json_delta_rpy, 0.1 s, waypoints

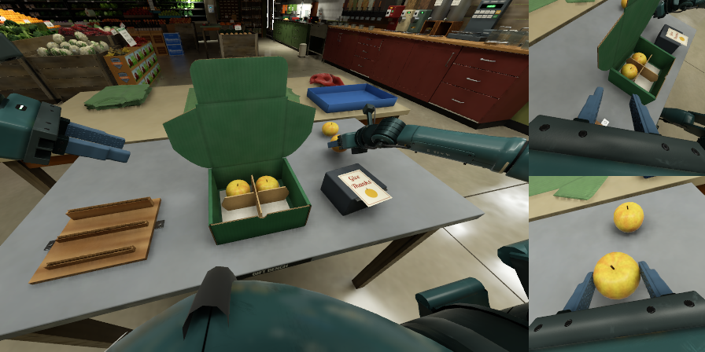R 596 -419 54, 78 -1 -63, 1 -100 3, 69. L 426 179 235, 32 -67 -67, -90 -43 0, 44. Base. Head -13 43. Camera 110 -19 415, 71 -16 -69, -22 -98 0

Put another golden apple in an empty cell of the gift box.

{"right": {"position": {"x": -60.8, "y": 51.9, "z": 44.3}, "rotation": {"roll": -10.0, "pitch": 11.3, "yaw": 0.2}, "grip": 0.60}, "left": {"position": {"x": -0.1, "y": -0.2, "z": -0.3}}, "base": {"forward": -0.5, "left": -0.2, "turn_left": 0.0}, "head": {"pan": -0.1, "tilt": -0.4}}
